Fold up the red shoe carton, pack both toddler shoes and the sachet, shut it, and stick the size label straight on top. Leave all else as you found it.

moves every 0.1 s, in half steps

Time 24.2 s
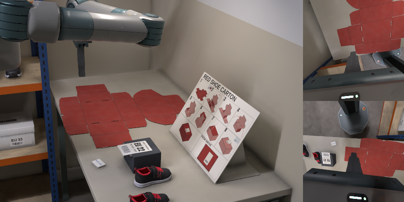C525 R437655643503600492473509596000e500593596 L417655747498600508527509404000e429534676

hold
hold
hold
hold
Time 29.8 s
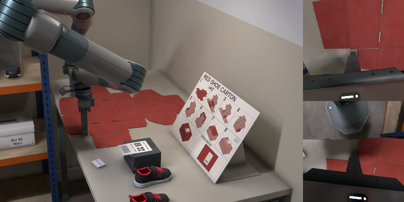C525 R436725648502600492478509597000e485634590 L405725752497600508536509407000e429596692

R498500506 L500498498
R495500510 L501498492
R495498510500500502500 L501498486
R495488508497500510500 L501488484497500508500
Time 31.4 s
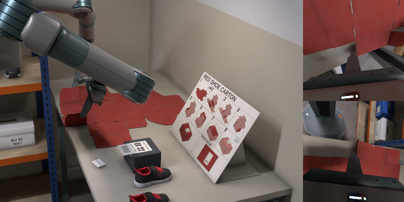C525 R432710664462590522473466590000e492635572 L410710736482590461527466410000e426595698

R470516584517516459500 L526514410509482456500
R468532586521518457500 L524532409507482456500e518480473
R471550582524516468500 L521550417500486462500e507524478
R478560567521510479500 L516562435496490474500e499562482
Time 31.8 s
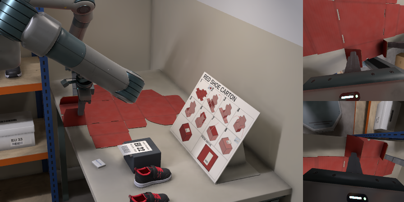C525 R427716679485593535473462589000e483640584 L414716722508593463527462411000e430589693

R487562545517506491500 L513560453493496486500e493570489
R492546526510502497500 L508546470492498493500e493556491
R495526510
R500490496498500498500 L500490498504500500500
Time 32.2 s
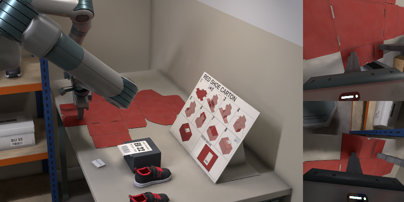C525 R426723683488591540473458587000e478646585 L415723718512591460526458413000e429598692

R503450482488500497500e519466523 L495452512514500505500
R510418465484500495500e537448518 L490420531518500505500
R516400445486500497500 L483400551
R533412428486500497500 L489410571512500505500
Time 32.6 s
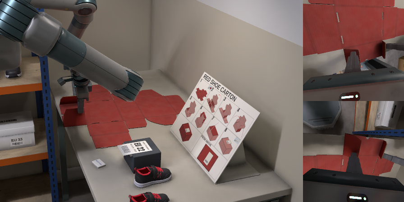C525 R428711677490594533473465590000e482640587 L414711723511594468527466410000e432590688

R561434420480500495500 L506432597518500507500
R592456416473500490500e560432472 L526456618527500510500
R614472411465498488500 L541472633535500510500
R627486422463498490500 L560486630537500510500
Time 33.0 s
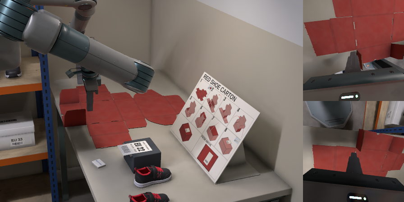C525 R442703664495598519471480594000e492630582 L418703743505598482529481406000e432585690

R634500447465500490500 L581500616533500510500
R640514475468500492500 L602514595530500508500
R644526497472500492500 L619526580528500508500
R646534512476500492500e502472534 L626536570526500506500
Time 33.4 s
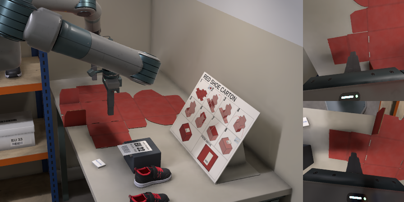C525 R466706660499600501470499596000e497622581 L435706760500600499529499404000e432591688

R639540515478500493500e493480544 L628542565524500506500
R619548516484500493500e485492543 L609552551518500503500
R587562514490500495500 L584566536
R553560510 L551564517
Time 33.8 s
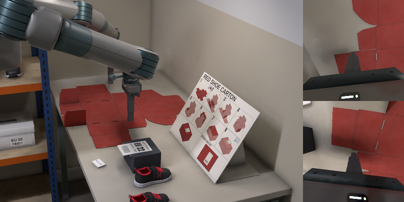C525 R486715662501600491471509595000e495620587 L453715768496600508529509405000e427604692

R524542506 L524544506
hold
hold
hold
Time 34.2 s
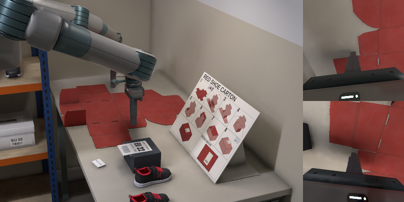C525 R487719663502600491471509595000e493622589 L455719769497600508529509405000e423610696

R498498498
hold
hold
L494496498
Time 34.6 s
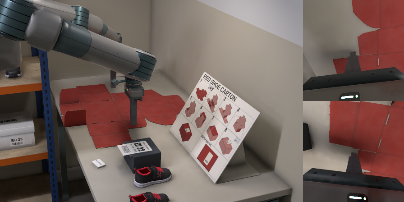C525 R487719663502600492471509595000e493622588 L455719769497600508529509405000e423610696

R496498500
hold
hold
hold
R498516498500494498500 L500514494500508500500
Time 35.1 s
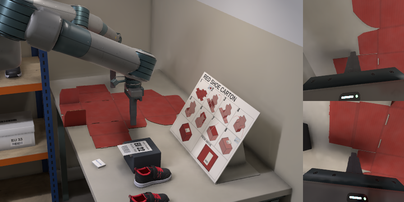C525 R487719663502600492471509595000e493622589 L455719769498600508529509405000e423610696

R498532498500488498500 L503530490500514500500
R496538498 L503538488500514500500
R496532502500492500500 L501532488
R496518506 L501518488
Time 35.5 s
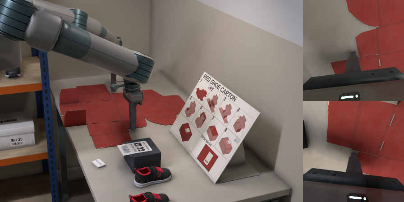C525 R487724663503600492466509593000e491625590 L456724768498600508523509403000e421614697

R497508508 L499508486500502500500
R495500510 L503500484
R495496512502500498500 L503498482500502498500
R495486510505500490500 L505488484501502490500
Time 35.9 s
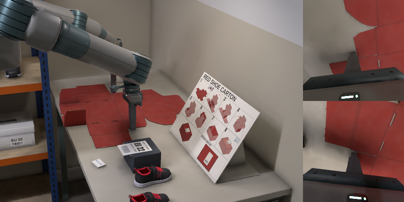C525 R486726665503600492465509593000e490626592 L456725767498600509522509403000e421615696

R498474506509498481500 L503476486503502478500
R496468506516496467500e517484489 L503468486504502462500
R493468508523496457500e515488487 L503468482505504452500
R491468511533498458500e514496477 L499470480497502448500e511430521
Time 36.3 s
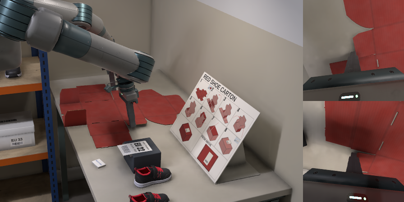C525 R487723665516599496465509593000e492624590 L456722766511599511522509403000e428605691

R489462519546502475500 L502466476479498455500e487454549
R486456529559504494500 L506460472456494461500e466488566
R484456535563506510500 L512458463444494470500e458518563
R483456539559508516500 L513458455443494480500e461528550
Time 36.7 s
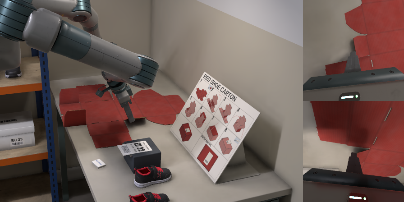C525 R486716668529592524468486594000e496625578 L457716763538592496525486404000e425600699

R481456547541508515500 L514458445459494489500e487516515
R478464557523504514500 L516466437472496500500e509502485
R478478567507498520500 L519478431483502513500
R475498573496490530500 L523494421486508527500
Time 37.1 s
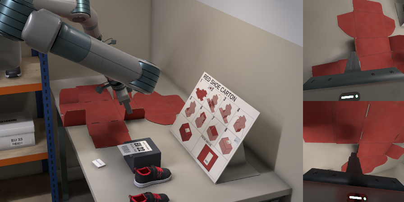C525 R482710677522589540473467590000e496626574 L460710753540589479527466410000e425600698

R475514583491484542500 L526512413483516539500
R472528586493482546500 L528530410481518543500
R472546584499484540500 L524550415478516535500
R475556573506490530500 L517562429480510523500
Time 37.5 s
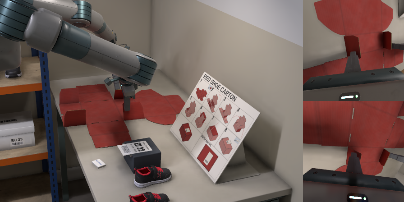C525 R479714691496593537473464589000e493625587 L465714739517593467526463411000e426606694

R481558551509494517500e455538543 L509562449485506509500
R488548529508498507500e466530526 L504548466490502501500
R493526514506500500500e481516515 L501526480
R498498498500500500500 L498496494500500498500
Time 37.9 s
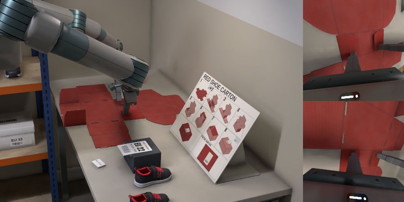C525 R476723698488591540474458587000e487630592 L466723733512591460526458413000e419616698

R501460484490500497500 L494460506510500503500
R508424468484500495500 L490426523518500505500
R515402449486500495500 L485400547
R519404425488500495500e555440452 L476402567512500503500
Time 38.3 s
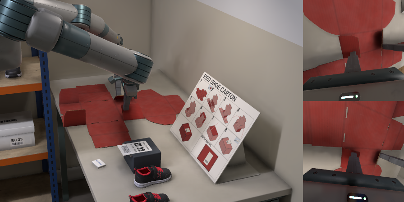C525 R478714695490593534473464589000e491624591 L465714736510594466527465410000e426606692

R521428395484500495500e554444439 L458426593516500505500
R522456371474500492500e548448437 L446454617524500508500
R524478353466500492500e542452441 L437476634531500510500
R520490345465500490500 L431488638535500510500
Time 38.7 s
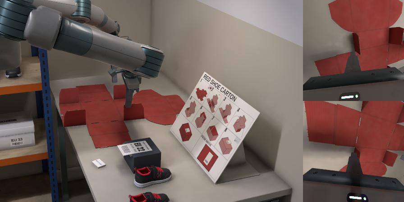C525 R481704676494597524472476593000e500615579 L458704754507597477528476407000e425601698

R510500342465500490500 L419500631533500510500
R494512341468500492500 L408510620532500508500
R480526344470500492500 L396522611528500508500
R468534346474500494500e510506441 L389532603526500506500
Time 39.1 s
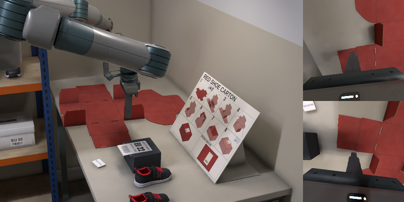C525 R482705653498600508471492595000e505612568 L446705773502600493528493404000e421603703

R462540347476500494500e506510442 L383538601522500505500
R459544357478500495500 L388544591520500505500
R457554385 L401552568516500505500
R459558421490500497500 L423556541
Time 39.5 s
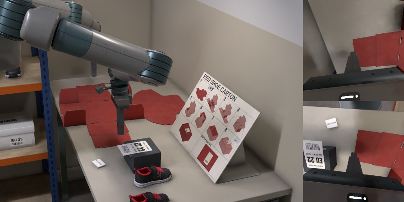C525 R476712629502600495471506596000e505614558 L427712790498600505528506404000e413610711

R473542456 L453540517
hold
L494504500
R498500498
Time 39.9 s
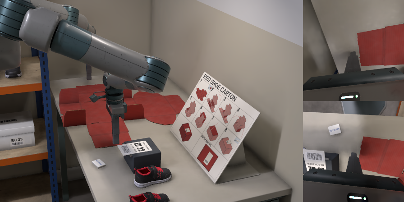C525 R472719621503600492472509595000e504618556 L420719794497600508528509404000e409613713

hold
hold
R496510504500496500500 L500508494500504500500
R493528510500488500500 L503526490500510500500
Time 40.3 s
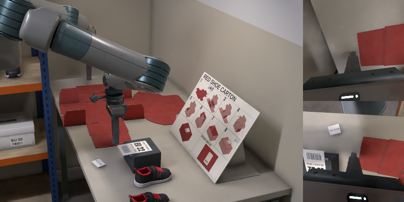C525 R471720621503600492471509595000e504618557 L420720794497600508527509404000e409614713

R491538511500486500500 L503536488500512500500
R493538512 L503536490500510498500
R495524510 L501522490
R493512510502498500500 L501510488
